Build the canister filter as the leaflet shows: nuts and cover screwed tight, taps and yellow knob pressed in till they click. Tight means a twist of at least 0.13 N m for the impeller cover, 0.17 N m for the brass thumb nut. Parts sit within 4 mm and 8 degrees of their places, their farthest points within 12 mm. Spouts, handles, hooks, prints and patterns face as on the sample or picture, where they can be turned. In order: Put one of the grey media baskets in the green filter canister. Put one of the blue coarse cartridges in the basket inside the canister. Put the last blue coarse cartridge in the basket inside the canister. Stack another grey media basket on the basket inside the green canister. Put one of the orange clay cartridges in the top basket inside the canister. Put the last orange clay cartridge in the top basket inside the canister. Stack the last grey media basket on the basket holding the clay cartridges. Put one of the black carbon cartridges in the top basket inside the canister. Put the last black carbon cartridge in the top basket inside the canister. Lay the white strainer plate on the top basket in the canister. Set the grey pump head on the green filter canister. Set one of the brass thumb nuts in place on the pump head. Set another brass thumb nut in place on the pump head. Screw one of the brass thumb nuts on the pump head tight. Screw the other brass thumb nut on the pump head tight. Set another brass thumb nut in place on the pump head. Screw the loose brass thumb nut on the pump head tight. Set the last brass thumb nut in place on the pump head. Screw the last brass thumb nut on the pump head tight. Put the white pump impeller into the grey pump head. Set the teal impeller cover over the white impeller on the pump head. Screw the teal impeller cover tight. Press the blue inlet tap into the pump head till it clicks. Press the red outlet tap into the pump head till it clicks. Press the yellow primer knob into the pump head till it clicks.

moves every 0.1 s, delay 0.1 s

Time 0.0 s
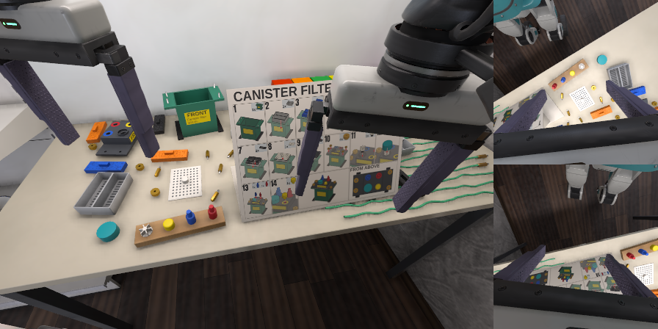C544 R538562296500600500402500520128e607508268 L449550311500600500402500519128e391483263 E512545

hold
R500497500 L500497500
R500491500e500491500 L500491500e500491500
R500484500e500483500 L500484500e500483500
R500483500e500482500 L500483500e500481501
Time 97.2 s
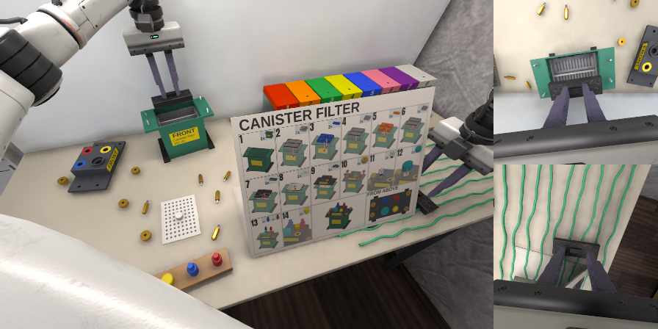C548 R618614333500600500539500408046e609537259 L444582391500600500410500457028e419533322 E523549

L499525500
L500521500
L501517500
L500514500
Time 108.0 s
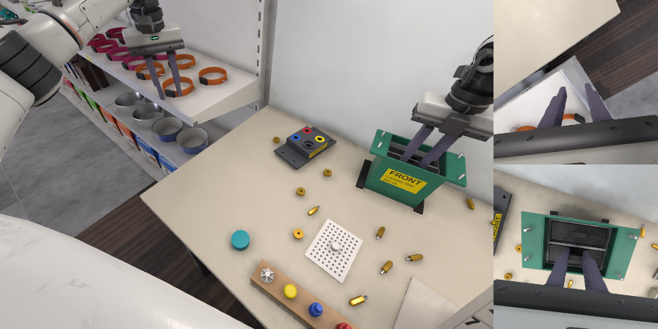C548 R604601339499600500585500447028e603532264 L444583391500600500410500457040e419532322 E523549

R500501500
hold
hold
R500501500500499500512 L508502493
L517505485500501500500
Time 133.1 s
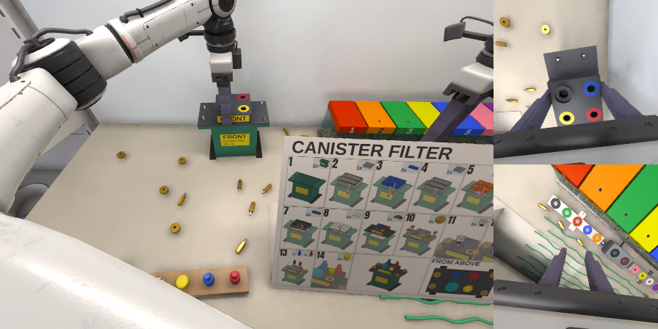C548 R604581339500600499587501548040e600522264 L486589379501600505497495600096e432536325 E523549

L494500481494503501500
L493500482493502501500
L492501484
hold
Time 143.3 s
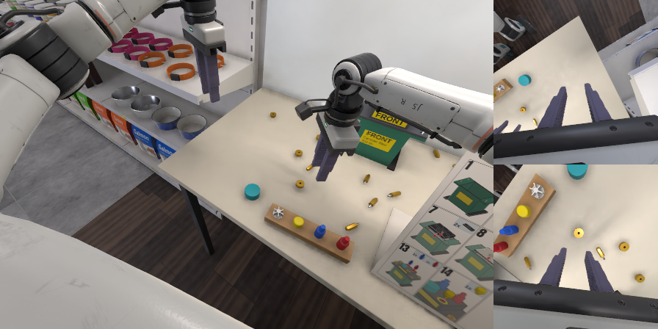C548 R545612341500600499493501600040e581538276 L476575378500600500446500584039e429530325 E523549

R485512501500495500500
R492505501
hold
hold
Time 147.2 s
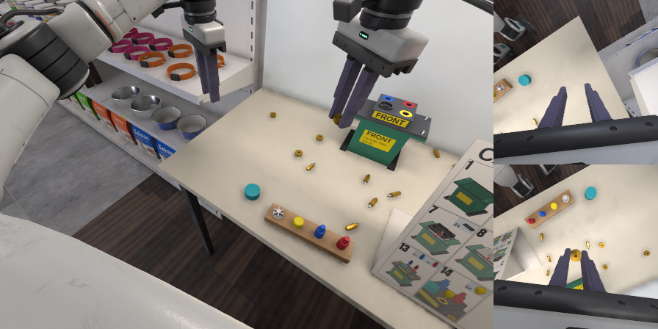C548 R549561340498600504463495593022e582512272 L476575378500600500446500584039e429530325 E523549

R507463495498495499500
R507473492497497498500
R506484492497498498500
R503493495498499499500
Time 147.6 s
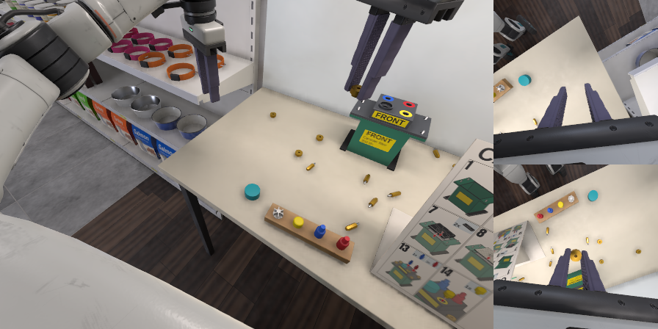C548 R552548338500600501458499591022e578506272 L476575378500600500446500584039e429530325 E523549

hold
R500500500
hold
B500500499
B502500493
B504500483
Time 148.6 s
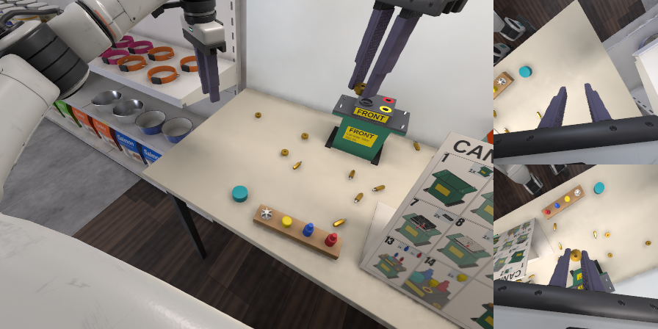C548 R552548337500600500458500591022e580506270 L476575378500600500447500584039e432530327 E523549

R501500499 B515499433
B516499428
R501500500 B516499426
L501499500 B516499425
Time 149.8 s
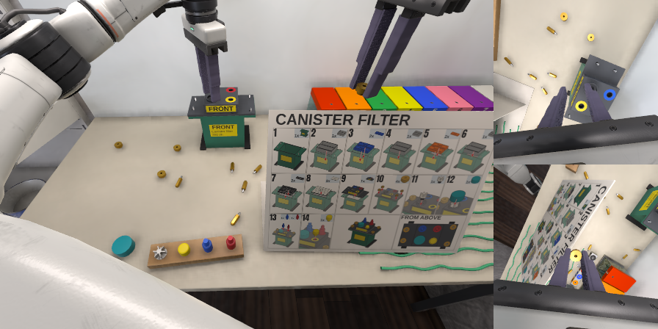C548 R552548337499600500458500591022e579506271 L477575379499600500447500584039e430530325 E523549

L498500499 B503500503
R498499500 B507500518
B515500533
R499501502 L499501502 B522501547
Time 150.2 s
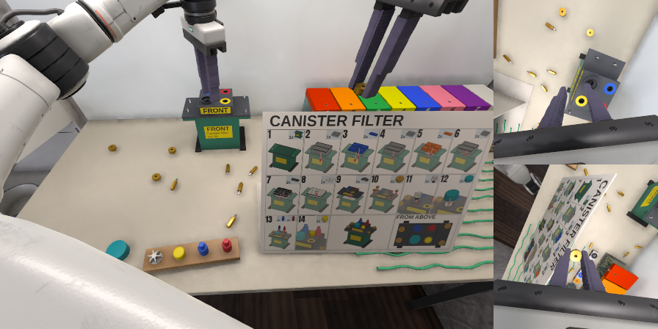C548 R552548337500600500458500591022e577506274 L476575378500600500447500584039e428531325 E523549

B528502558
R499500501 L498501500 B531502565
B532502569
B531502569
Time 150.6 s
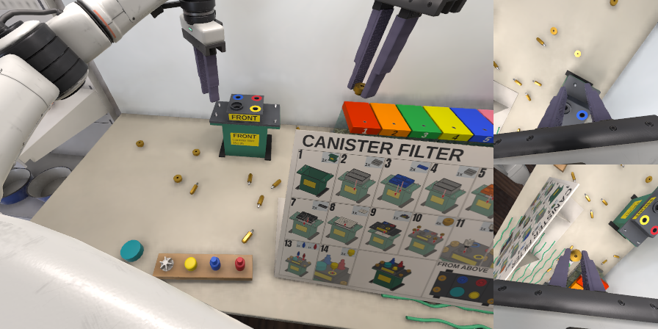C548 R552548337500600500458500591022e576506275 L476575378500600500446500584039e426531324 E523549

B529502564
B526501556
B521501545
L501499500 B514500531
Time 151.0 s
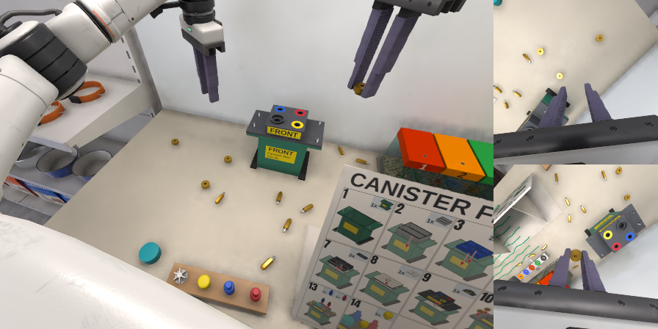C548 R552548337500600500458500591022e577506273 L476575378500600500446500584039e427531324 E523549

B507500516
R501499498 L502499499
hold
hold
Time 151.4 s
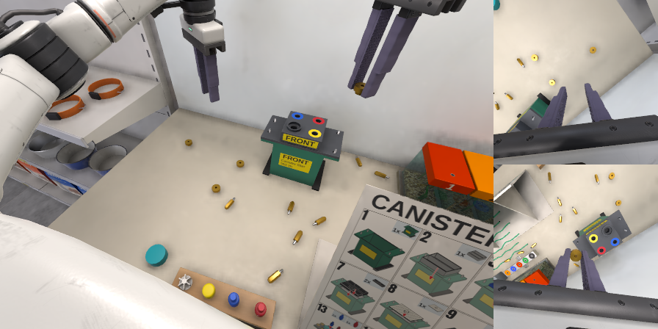C548 R552548337500600500458500591022e578506271 L476575378500600500447500585039e429531325 E523549

hold
R500501502
R499507507503499501500
R498515512505498501500
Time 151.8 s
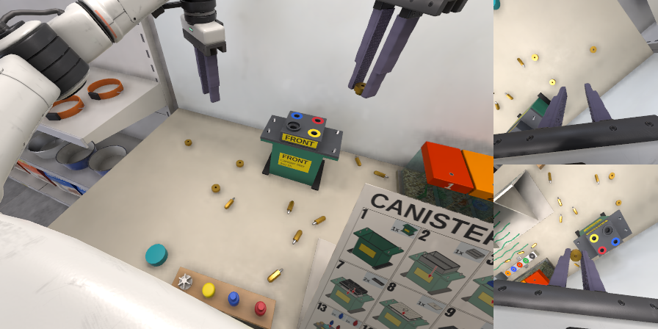C548 R552548338500600500458499591022e578506272 L476575378500600500446500584039e429531325 E523549

R501527511503497501500
R505537508500496500500
R508543502498495499500
R509545497496494498500
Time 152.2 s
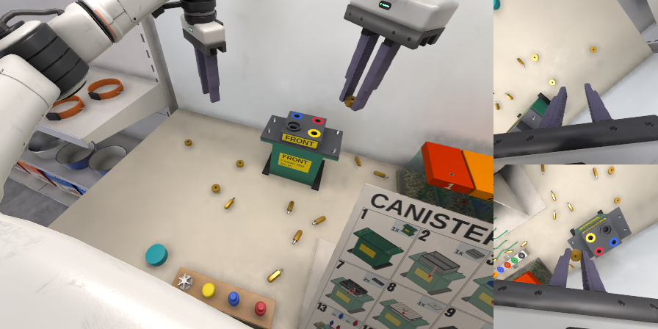C548 R553564342499600503453497588022e582514273 L476575378500600500446500584039e429531325 E523549

R508544500497494499500
R506541504499495500500
R504531505500497500500
R502519503500498500500
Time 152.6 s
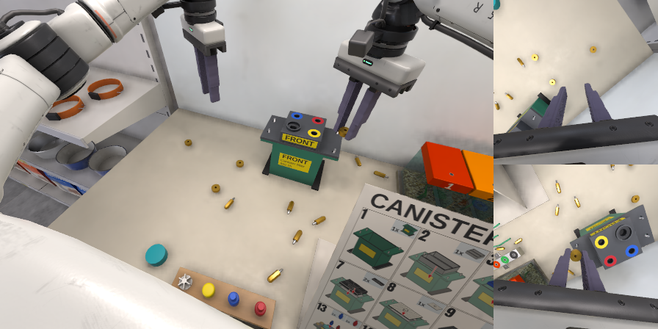C548 R556582343500600500446500584022e584523274 L476575378500600500446500584039e429531325 E523549

R501509501
hold
hold
hold
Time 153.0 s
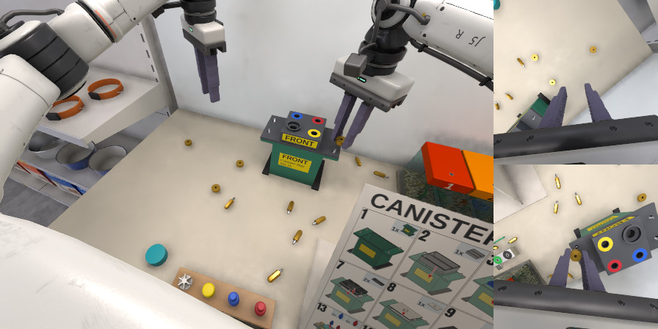C548 R556584343500600500445500584022e585524274 L476575378500600500446500584039e429531325 E523549

hold
R496503498
R494507497
R496509498
R499509499
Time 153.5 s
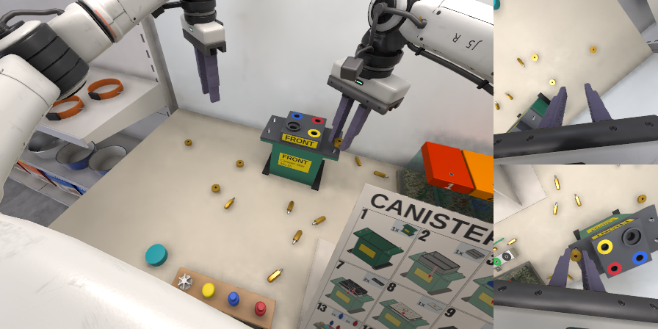C548 R555586342500600500445500584022e585526274 L476575378500600500446500584039e429531325 E523549

R499509500
R499507500
R500504500
hold
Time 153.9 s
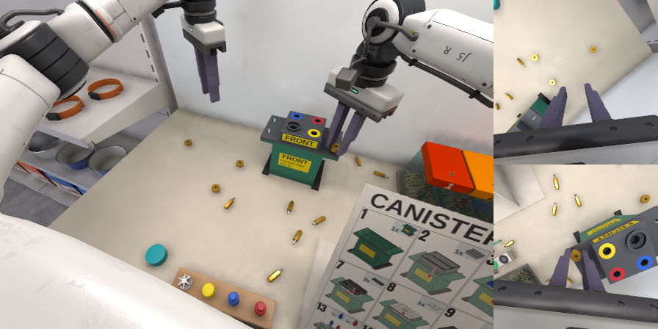C548 R555589342500600500445500584022e585527274 L476575378500600500446500584039e429531325 E523549

hold
L495508502500497500500
L489517503500494500500
L482528505500490500500
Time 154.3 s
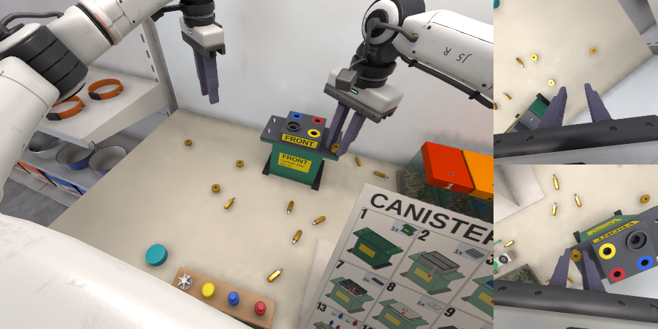C548 R555589342500600500445500584022e585527274 L473580379500600500441500581039e427532324 E523549

L478536506500487500500
L475539506500486500500
L474540506500485499500
L474541507500485499500
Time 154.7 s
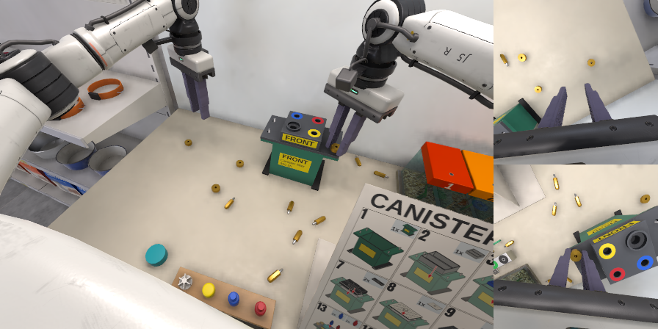C548 R555589342500600500445500584022e585527274 L463595381500600500427500568039e419541322 E523549

L474540507500486500500
L476538506500486500500
L478535506500487500500e491508495
L483526505500491500500e494506496
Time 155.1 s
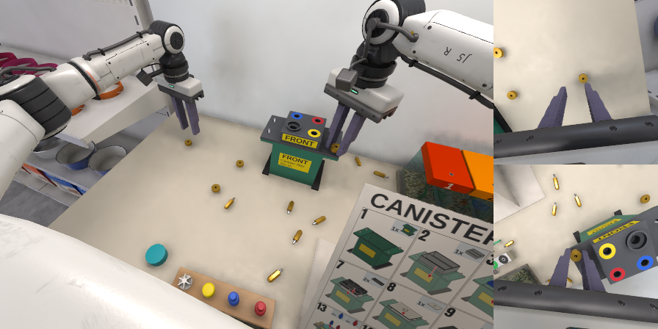C548 R555589342500600500445500584022e585527274 L453613384501600500414501551039e415546319 E523549

L489516503501494500500
L495507501
hold
L501500500
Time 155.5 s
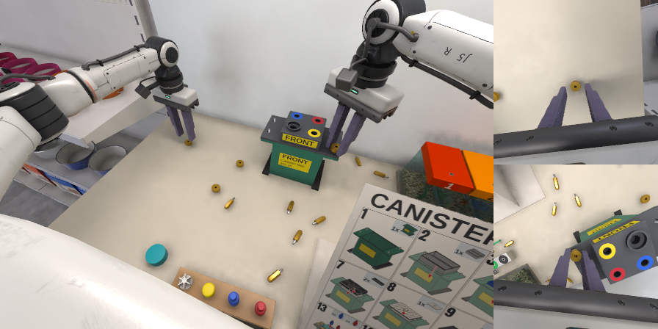C548 R555589342500600500445500584022e585527274 L449617385501600500411500546039e413548319 E523549

hold
hold
hold
L500506501499499501500
L500512501
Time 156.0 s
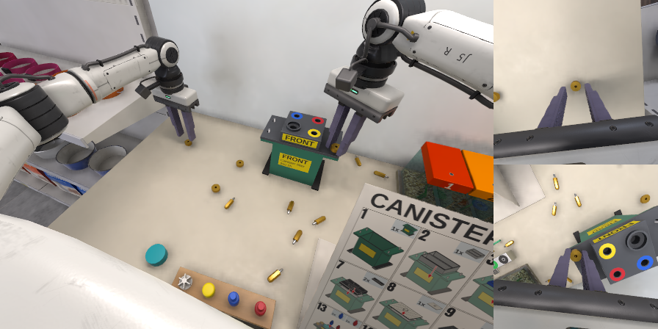C548 R555589342500600500445500584022e585527274 L450618385500600500411500546039e414548319 E523549

L501515500
L500514500
L500512501
L500509501
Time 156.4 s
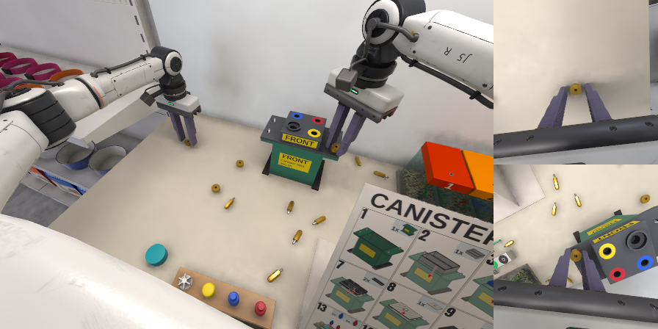C548 R555589342500600500445500584022e585527274 L450624385500600500411500546039e415551319 E523549

L500505500
hold
hold
L500500500500499500461
hold
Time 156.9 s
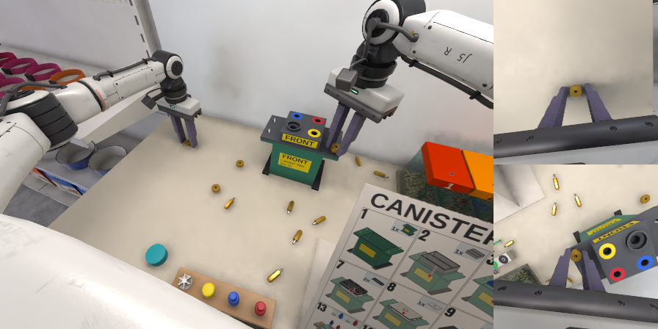C548 R555589342500600500445500584022e585527274 L450625385500600500411500545039e415551319 E523549

L500500500500500500500
hold
L500501501
hold
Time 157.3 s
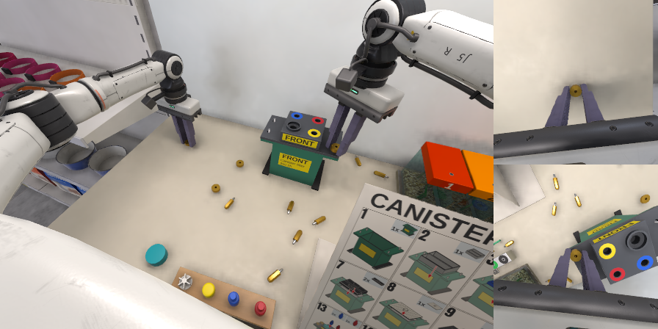C548 R555589342500600500445500584022e585527274 L450625385500600500411500545024e415551319 E523549

hold
hold
L501493500
L504484500500498500500
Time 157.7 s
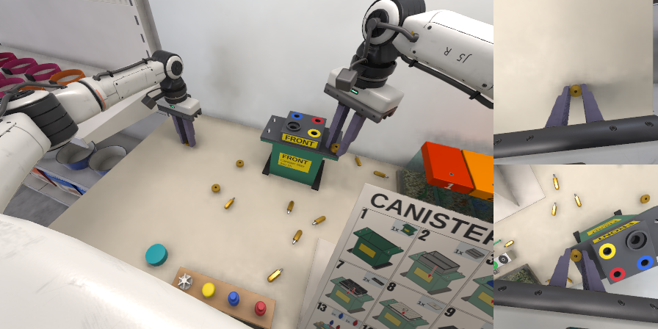C548 R555589342500600500445500584022e585527274 L450624385500600500411500545024e415551319 E523549

R500501500 L515475498500494500500
L528470496500490500500
L536468495500488500500
L540467494499487500500e521485509
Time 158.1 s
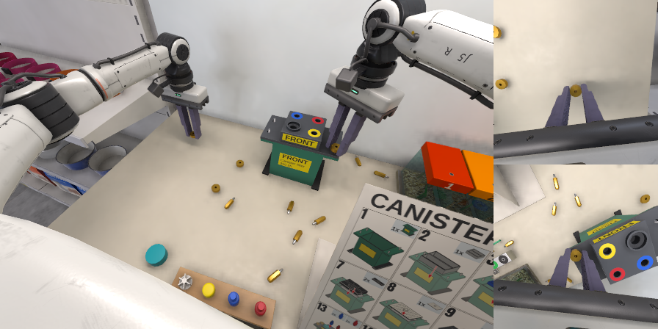C548 R555589342500600500445500584022e586527274 L460611384500600500405500533024e419547321 E523549

L542468494499487500500
L542469494500487500500
L543470494500487500500
L543470494500486500500
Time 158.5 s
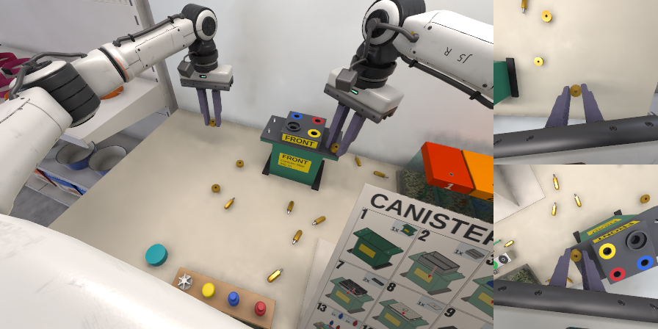C548 R555589342500600500445500584022e586527274 L482596381500600500401500510024e431541325 E523549

L544471493500486500500
L544472493500487499500
L545474494500487499500
L546477494500487500500
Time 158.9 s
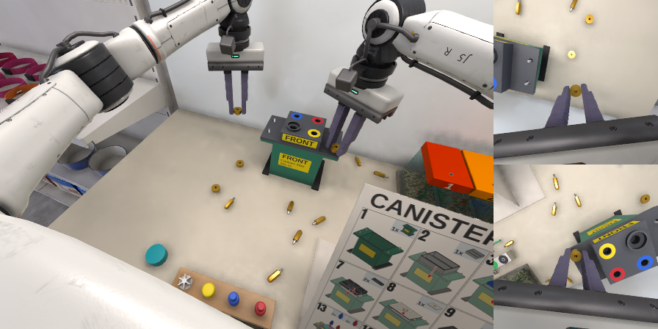C548 R555589342500600500445500584022e586527274 L499585378500600499400500492024e448535326 E523549

L546486493500487500500
L543497494501488500500
L532505496501491500500
L520508498500495500500
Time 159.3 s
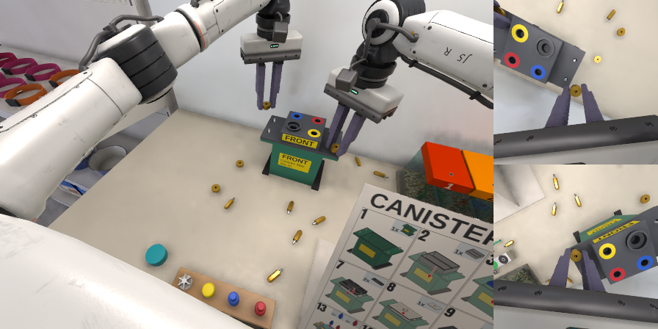C548 R555589342500600500445500584022e585527274 L517582375500600500403500474024e466531323 E523549

L509506500500498499500
hold
hold
L500500500500500500500
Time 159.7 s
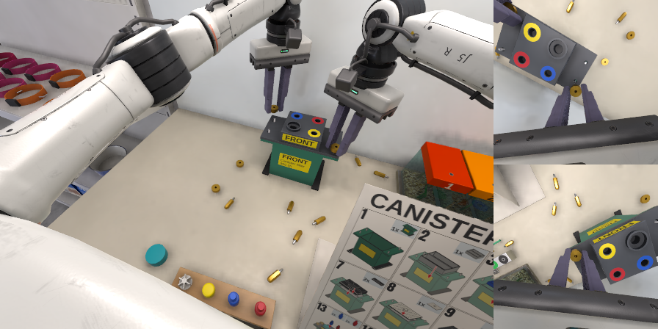C548 R555589342500600500445500584022e586527274 L519584375500600500404500473024e468531322 E523549

L501501499
L502503495
L503507492
Re500501500 L502509495e494504502
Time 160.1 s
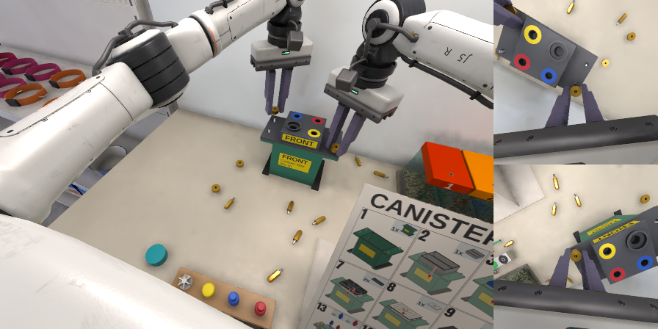C548 R555589342500600500445500584022e586527274 L520585373500600500404500473024e466533323 E523549

L501510498
L500509500
L499508500
hold
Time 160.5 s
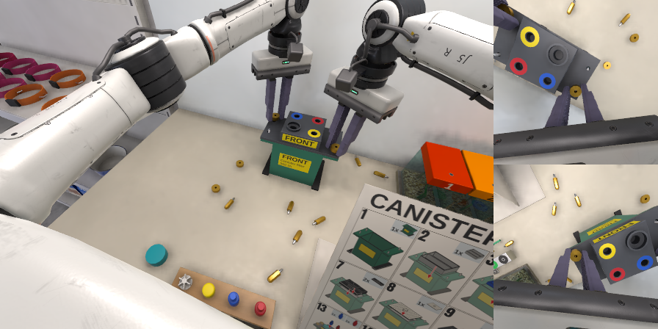C548 R555589342500600500445500584022e586527274 L520589373500600500404500473024e465535323 E523549

L500501500
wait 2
R500501500500522500500 L500501500500522500500
R500501500500544500500 L500501500500545500500
R500501500500552500500 L500501500500553500500
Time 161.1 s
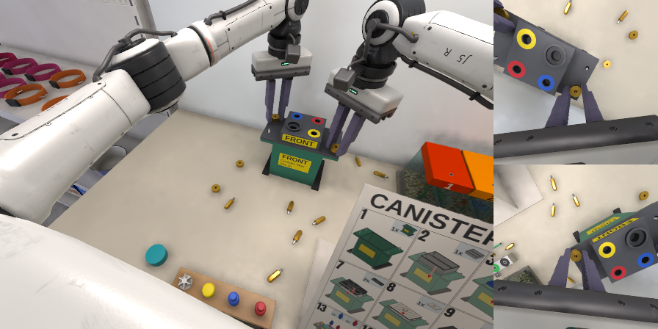C548 R555590342500600500466500594022e586527274 L520589373500600500400500496024e465535323 E523549

R500501500500553500500 L500501500500554500500
R500501500501553500500 L500501500500554500500
R500501500501553500500 L500501500500554500500e498497501
R500501500500553500500 L500501500500554500500
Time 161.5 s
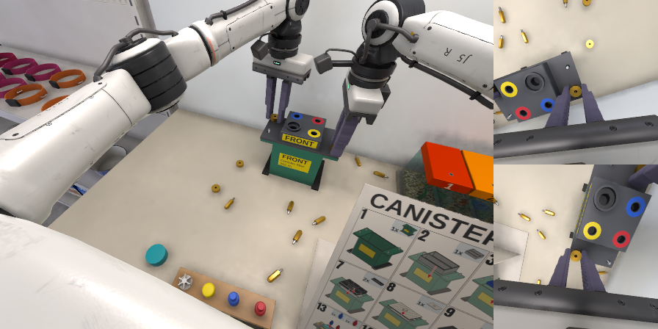C548 R555590342500600500552500586022e586527274 L520589373500600500436500577024e465534323 E523549

R499501500500553501500 L500501500500554500500
R499501500501552501500 L500501500500554500500
R499501500500552500500 L500501500500554500500
R499501500500552500500 L500501500500553500500
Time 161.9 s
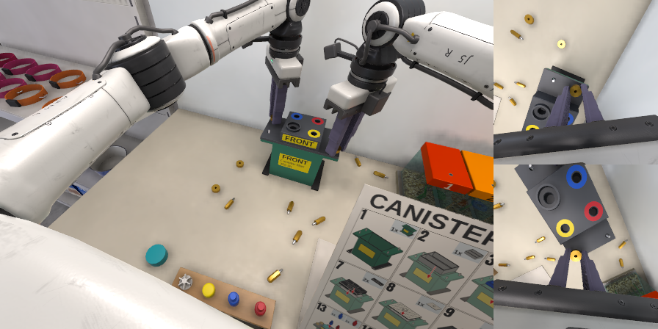C548 R554590342500600500595500532022e586527274 L520589373500600500503500600024e465534323 E523549

R499501500500552500500e500500500 L500501500500553500500e497497501
R499501500500552500500 L500501500500554500500
R499501501500552500500 L499501500500554500500
R499501501501552500500 L499501500500554500500
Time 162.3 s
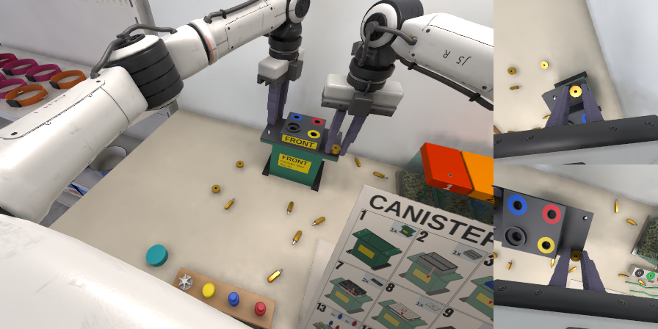C548 R554590342500600500584500446022e585527274 L520590373500600500581500558024e464534324 E523549

R499501501501552500500 L500501500500554500500
R500501501500552501500e499496500 L500501500500554500500
R500501501500549501500e499497500 L500501501500554500500e499497500
R500501501500530500500 L500501501500554500500
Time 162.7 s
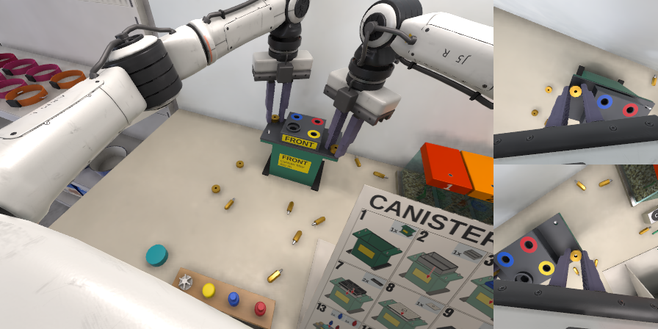C548 R554590342500600500531500405022e585525274 L520589373500600500600500490024e464533324 E523549

R500501501501510500500 L500501501500550500500
L500501501500531500500
R500501500500500500500
hold
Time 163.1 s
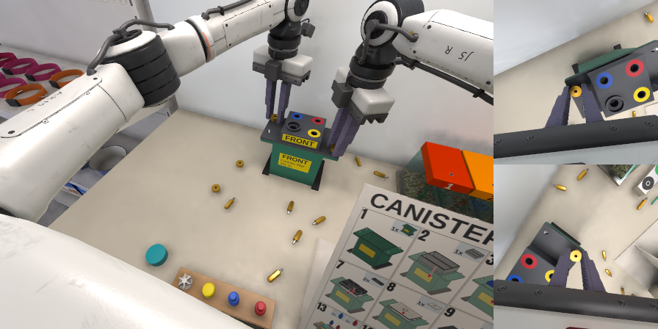C548 R554590342500600500513500401022e585525274 L520589373500600500578500437024e464532324 E523549

hold
R500501500500500500512 L500501501500500500511
hold
hold
hold
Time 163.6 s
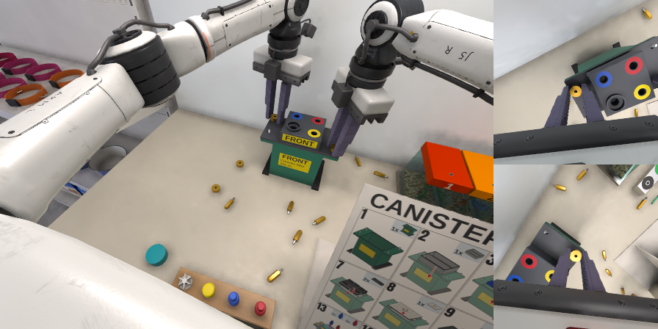C548 R554590342500600500513500401034e585525274 L520590373500600500577500437035e464532324 E523549

R500500501
L500500499
R500500500500488500500 L500500499500488500500
R500500500500467500500 L500500500500467500500
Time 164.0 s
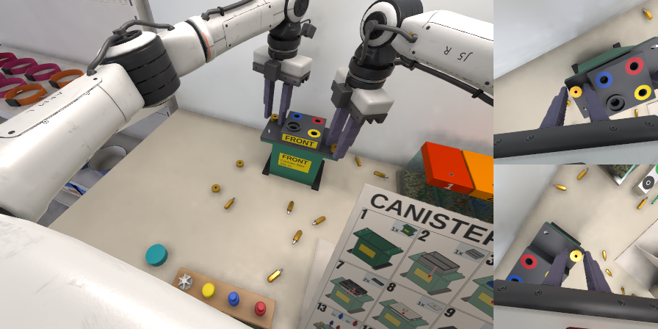C548 R554590342500600500520500402034e585525274 L520590372500600500582500443035e464533324 E523549

R501500500500453500500 L500500500500453500500
R501500500500449500500e501501499 L501500500500449500500e501498500
R500500499500449500500 L501500500500449500500
R500499500500449500500 L500499500500449500500
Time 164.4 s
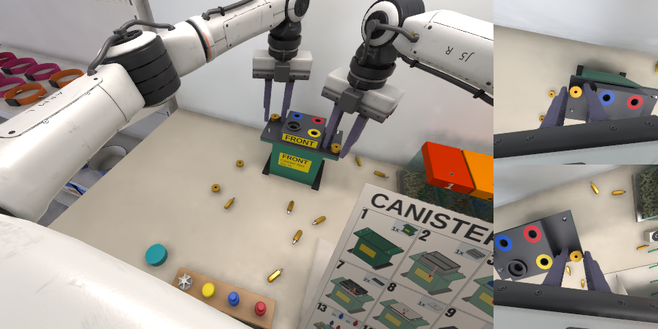C548 R554589342500600500587500450034e586525274 L520589373500600500597500523035e464532324 E523549

R501499500500449499500 L500500500500449500500
R501500500500448499500 L500501500500448500500
R500500500500448500500 L501500500500448500500
R500500500500449500500 L500500500500449500500e502498499
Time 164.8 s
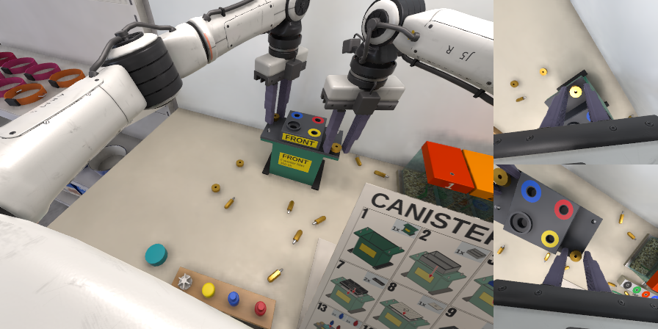C548 R554589342500600500599500517034e586526274 L520589373500600500561500580035e465533323 E523549

R500500500500449500500 L500500500500449500500
R500500500500449500500 L500500501500448500500
R500501500499448500500 L500500501500448500500
R501500501499448500500 L500500500500449500500
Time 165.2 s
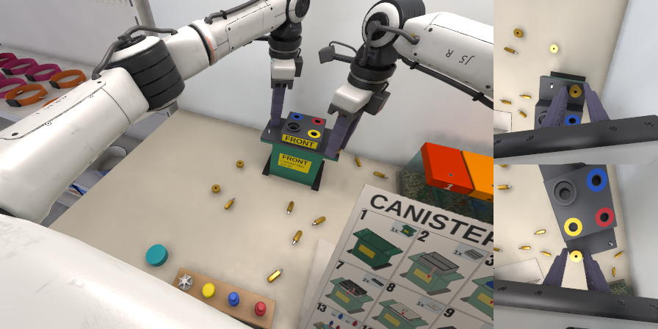C548 R555590342500600500558500581034e586527274 L520590373500600500486500599035e465534323 E523549

R500500501500449500500 L499500500500449500500e499500501
R500500500500449499500 L499500500500449500500
R500500500500448499500 L500500500500449500500
R500500500500448500500 L500500500499448500500
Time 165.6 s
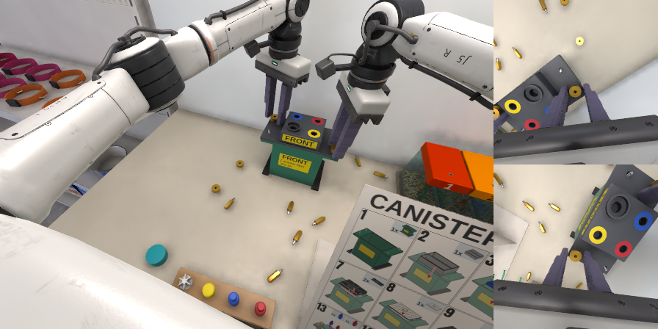C548 R555590342500600500483500599034e586527274 L520590373500600500421500561035e465535323 E523549

R500500500500449500500 L500500500500448500500
R500500501500449500500 L500500500500449500500e499499501
R500500501499449500500 L499500500500449500500
R500500500499449499500 L499499501500448500500
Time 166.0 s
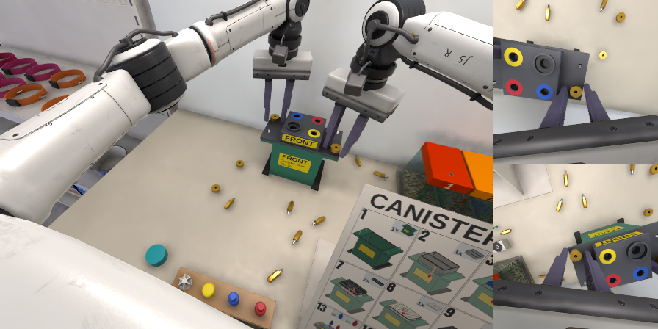C548 R555590342500600500419500558034e585527274 L520589373500600500401500487035e465534323 E523549

R499500500500448499500 L500500500500449500500
R499500500500448500500 L500500499500449500500
R500500500500460500500 L500500499500449500500
R500500500500481500500 L500500500500448500500e498500500
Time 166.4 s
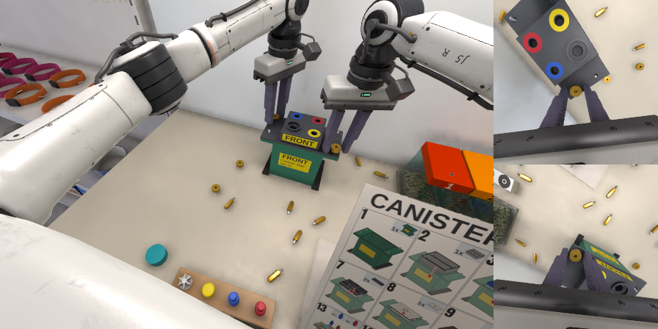C548 R554590342500600500401500487034e585527274 L520589373500600500447500415035e466536323 E523549

L500500500500448500500
L500500500500449500500
L500500500500461500500
L500500500500481500500
